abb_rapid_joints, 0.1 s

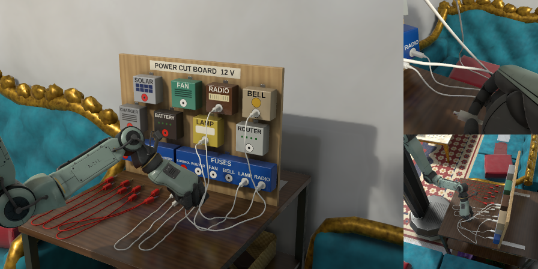R joints 17 8 100 -32 -77 80, 597 -255 75, 40 -4 -92, -2 -100 3, 0, tips 21 44 128, 24 69 131, 8 54 76, -13 52 68. Torso joints 645. Base. Camera -471 -949 694, 81 50 -31, 52 -85 -1
MoveAbsJ [16.8,8.0,100.3,-32.0,-76.9,80.4], vmax, fine, tool0;
g_MoveTo 0.0;
Set_thumb [21.4,44.2,128.0];
Set_index [24.3,68.7,130.9];
Set_middle [8.3,53.9,76.0];
Set_ring [-13.4,52.2,67.6];
Set_torso [645.3];
Set_base [0.0,0.0,0.0];

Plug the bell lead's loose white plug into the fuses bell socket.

MoveAbsJ [16.4,13.9,94.7,-32.4,-77.6,80.9], vmax, fine, tool0;
g_MoveTo 0.2;
Set_thumb [24.4,60.7,119.0];
Set_index [27.8,52.2,120.9];
Set_middle [8.3,53.9,75.0];
Set_ring [-13.5,52.2,66.6];
Set_base [0.1,0.0,0.0];
